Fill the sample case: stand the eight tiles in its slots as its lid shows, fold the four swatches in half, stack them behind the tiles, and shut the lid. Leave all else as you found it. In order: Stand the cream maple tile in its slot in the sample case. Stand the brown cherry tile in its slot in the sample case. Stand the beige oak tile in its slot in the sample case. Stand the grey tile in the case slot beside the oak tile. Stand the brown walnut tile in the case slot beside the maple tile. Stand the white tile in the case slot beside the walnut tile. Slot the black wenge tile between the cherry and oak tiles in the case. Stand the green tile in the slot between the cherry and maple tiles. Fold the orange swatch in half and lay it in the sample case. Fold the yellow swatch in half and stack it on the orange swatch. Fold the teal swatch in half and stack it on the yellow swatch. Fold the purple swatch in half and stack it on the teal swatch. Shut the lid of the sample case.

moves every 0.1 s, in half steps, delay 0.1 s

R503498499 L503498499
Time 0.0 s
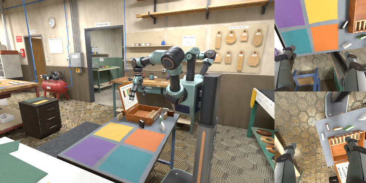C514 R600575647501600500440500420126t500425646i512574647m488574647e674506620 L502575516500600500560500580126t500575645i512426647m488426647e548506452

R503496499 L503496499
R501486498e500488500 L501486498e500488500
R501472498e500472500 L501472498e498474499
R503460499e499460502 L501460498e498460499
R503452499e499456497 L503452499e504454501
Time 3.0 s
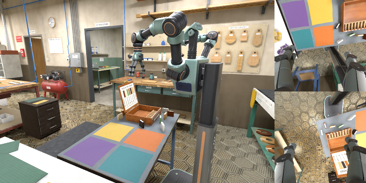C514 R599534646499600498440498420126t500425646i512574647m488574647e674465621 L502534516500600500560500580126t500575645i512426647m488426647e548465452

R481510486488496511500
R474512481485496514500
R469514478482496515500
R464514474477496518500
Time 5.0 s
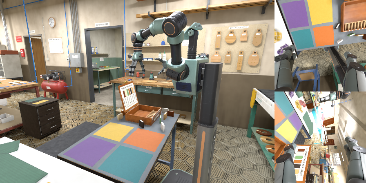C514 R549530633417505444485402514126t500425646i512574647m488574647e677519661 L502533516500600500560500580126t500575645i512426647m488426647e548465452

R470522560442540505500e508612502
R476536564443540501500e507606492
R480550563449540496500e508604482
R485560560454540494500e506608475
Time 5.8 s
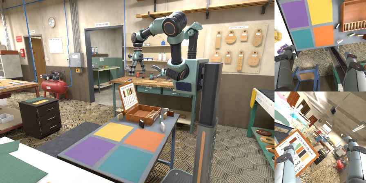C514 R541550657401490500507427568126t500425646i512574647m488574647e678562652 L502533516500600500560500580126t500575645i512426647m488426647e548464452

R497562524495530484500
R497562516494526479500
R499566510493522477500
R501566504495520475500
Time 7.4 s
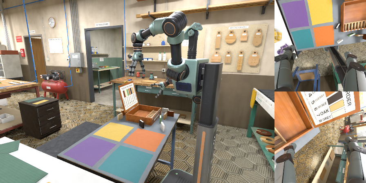C514 R548603661431561540463423552126t500425646i512574647m488574647e651607608 L502534516500600500560500580126t500575645i512426647m488426647e548465452

R520530483503494471500
R519526487502496473500
R520522490502496475500
R518518491500496479500
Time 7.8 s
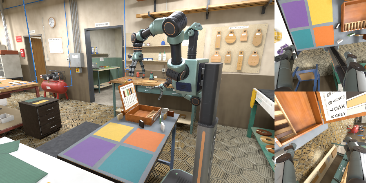C514 R552609658442572538447431549126t500425646i512574647m488574647e644609602 L502534516500600500560500580126t500575645i512426647m488426647e548465452

R515514492501496484500
R513510494500496485500
R512508495499498489500
R510504495501498492500
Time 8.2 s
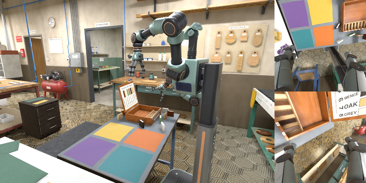C514 R555612657449578537439437548126t500425646i512574647m488574647e641610600 L502534516500600500560500580126t500575645i512426647m488426647e548465452

R508504496
hold
hold
hold
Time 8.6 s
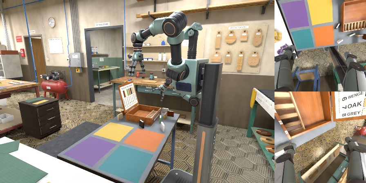C514 R555613656451579537437438547126t500425646i512574647m488574647e640610599 L502534516500600500560500580126t500575645i512426647m488426647e548465452

hold
hold
R503496499
hold
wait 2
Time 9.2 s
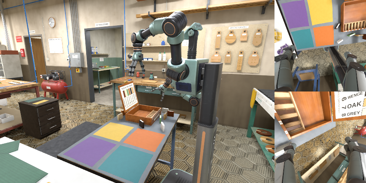C514 R555612656451579537437438547126t500425646i512574647m488574647e640610599 L502534516500600500560500580126t500575645i512426647m488426647e548465452

hold
B502507504
B506518512
B510532521
R492496491501500498500 B514543528
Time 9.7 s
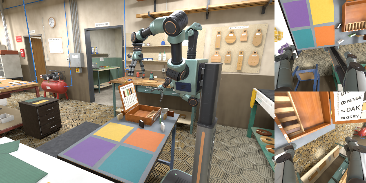C514 R548613652449578535436438545126t500425646i512574647m488574647e633610596 L499533511499600499558501582126t500575645i512426647m488426647e545465447

B517553534
B519560539
B519563541
B519563541
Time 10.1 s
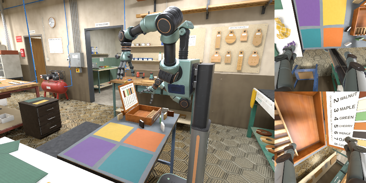C514 R514612628446579530431439538126t500425646i512574647m488574647e606610583 L480534482500600500549500587126t500575645i512426647m488426647e535465425

B518560539
B516555536
B514546530
B511536524
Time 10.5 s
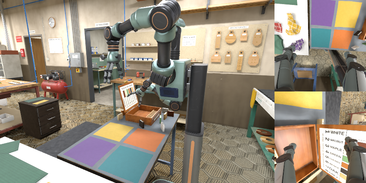C514 R486612602444579525427439531126t500425646i512574647m488574647e582610567 L467534453500600500539499592126t500575645i512426647m488426647e528465403

B508523515
B503509507
hold
hold
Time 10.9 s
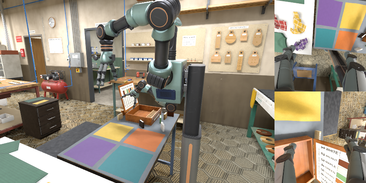C514 R479612595443579523426439529126t500425646i512574647m488574647e577610564 L465534446500600500537500593126t500575645i512426647m488426647e527464398

hold
hold
hold
hold
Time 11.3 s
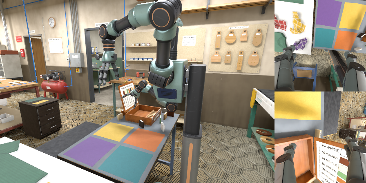C514 R480612596443579523427439529126t500425646i512574647m488574647e576610563 L465534446500600500537500593126t500575645i512426647m488426647e527465397

hold
hold
R470504503497504497500t500504500i500496500m500496500
R431508499497508491500t500512500i500488500m500488500
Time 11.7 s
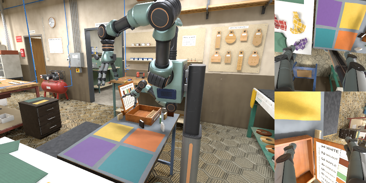C514 R478613596444579523426439530126t500426646i512573647m488573647e573610561 L465533447500600500537500593126t500575645i512426647m488426647e527465397

R411510497496510486500
R417510497497508482500t500510499i500490499m500490499
R428512502497508478500t500507500i500489500m500489500
R442512505497508476500t500506500i500489500m500489500
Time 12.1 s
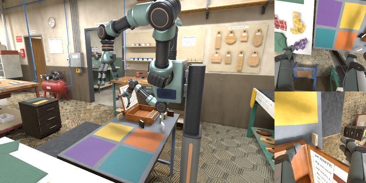C514 R460616596456587524421450536101t500439646i512558647m488558647e548606554 L464534446500600500537500593126t500575645i512426647m488426647e527465397

R453512508498510472500t500506500i500488500m500488500
R455512509498510468500t500506500i500489500m500489500
R458514508498508466500t500507500i500488500m500488500
R462516509500508466500t500508500i500488500m500488500
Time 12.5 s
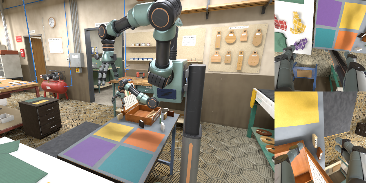C514 R451619597478594524415469542080t500447646i512544647m488544647e531598557 L465533446500600500537500593126t500575645i512426647m488426647e527465397

R470516507504510468500t500509500i500488500m500488500
R479516506506510468500t500509500i500490500m500490500
R489518503510508470500t500509500i500495500m500495500
R495520503512508470500t500509500i500496500m500496500
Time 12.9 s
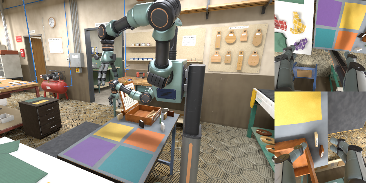C514 R446623598502596529413488547058t500457646i512533647m488533647e519588559 L465534446500600500537500593126t500575645i512426647m488426647e527465397

R499522504514510471500t500511500
R501520504513510473500t500507499i500492499m500492499
R501512503508504482500t500502500i500499500m500499500
Rt500506499i500497499m500497499
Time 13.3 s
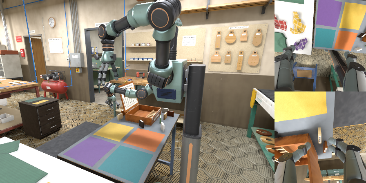C514 R446627599522591536414500551044t500467645i512528646m488528646e511580560 L465534446500600500537500593126t500575645i512426647m488426647e527465397

R504498501500500500500t500502500i500503500m500503500
hold
R505500504t500503500i500498500m500498500
R512512514497500503500t500504500
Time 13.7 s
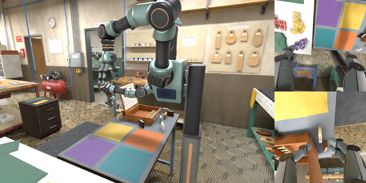C514 R446627599522591536414500551043t500469645i512529646m488529646e511580560 L465533446500600500537500593126t500575645i512426647m488426647e527465397

R520526529t500514497i500489498m500489498
R528536538494502505500t500503500i500498500m500498500
R528536538492502504500t500512497i500490498m500490498
R528534538492502504500t500495501i500503501m500503501
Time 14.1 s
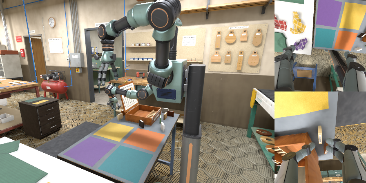C514 R450634606520592532415500552027t500478644i512522646m488522646e515585565 L465534446500600500537500593126t500575645i512426647m488426647e527465397

R525532535494502505500t500495501
R522532530
R518532523497500503500i500503501m500503501
R514532517497500501500
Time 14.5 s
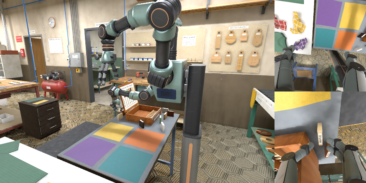C514 R455641612518594529415500553034t500474645i512525646m488525646e519588569 L465534446500600500537500593126t500575645i512426647m488426647e527465397

R510530514
R509530511
R509530511
R508530509
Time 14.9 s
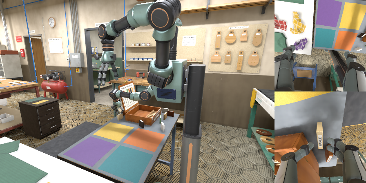C514 R456648614518594529415500553035t500473645i512526647m488526647e520588571 L465534446500600500537500593126t500575645i512426647m488426647e527465397

R508528509
R506516506
hold
hold
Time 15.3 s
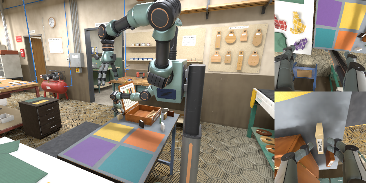C514 R457652615518594529415500553035t500473645i512526647m488526647e521588572 L465534446500600500537500593126t500575645i512426647m488426647e527465397

Rt500499501
Rt500503501i500495500m500495500
Rt500505500
Rt500506500i500494500m500494500
Rt500506500i500494500m500494500
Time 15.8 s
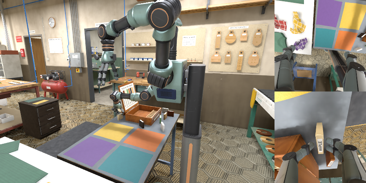C514 R457652615518594529415500553027t500477646i512521647m488521647e521588572 L465534446500600500537500593126t500575645i512426647m488426647e527465397

Rt500505500i500494500m500494500
Rt500506500i500494500m500494500
Rt500506500i500494500m500494500
Rt500506500i500494500m500494500
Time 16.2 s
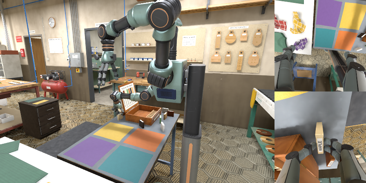C514 R457652616518594529415500553014t500484646i512515647m488515647e521588572 L465534446500600500537500593126t500575645i512426647m488426647e527465397

Rt500501499i500499499m500499499
Rt500507497i500495498m500495498
Rt500513494i500490496m500491496
Rt500517493i500487495m500487495
Rt500516493
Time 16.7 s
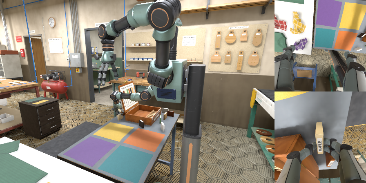C514 R457652616518594529415500553011t500485645i512514647m488514647e521588572 L465534446500600500537500593126t500575645i512426647m488426647e527465397

Ri500487495m500487495
hold
hold
R499490496
R497480491
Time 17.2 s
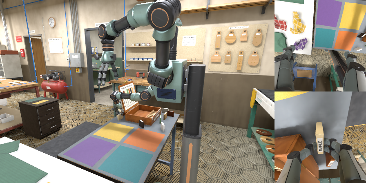C514 R457652616518594529415500553010t500486645i512514647m488513647e521588572 L465534446500600500537500593126t500575645i512426647m488426647e527465397

R491476482
R487480475
R482484465
R479486460
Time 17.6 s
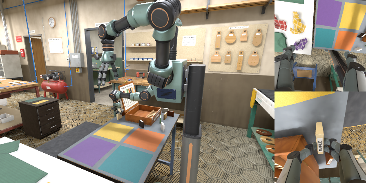C514 R454648611518594529415500553010t500486645i512513647m488513647e519587569 L465533446500600500537500593126t500575645i512426647m488426647e527465397

R476488457
R475488459
R488492473
R497494491
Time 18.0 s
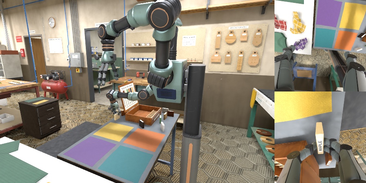C514 R449646603518594529415500553010t500486645i512513647m488513647e515584565 L465534446500600500537500593126t500575645i512426647m488426647e527465397

hold
hold
hold
R502490501e497490501 L502490501e497490503
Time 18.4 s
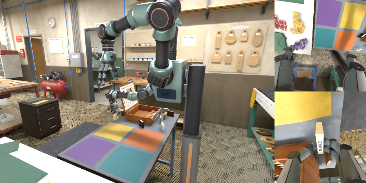C514 R449646602518594529415500553010t500486645i512513647m488513647e515584565 L465534446500600500537500593126t500575645i512426647m488426647e527465397

R502476501e497476501 L502476501e497476503
R502458501e497462501 L504460499e499460504
R504446501e500456500 L506446500e502452507
R504448501e500456500 L506446502e502452507
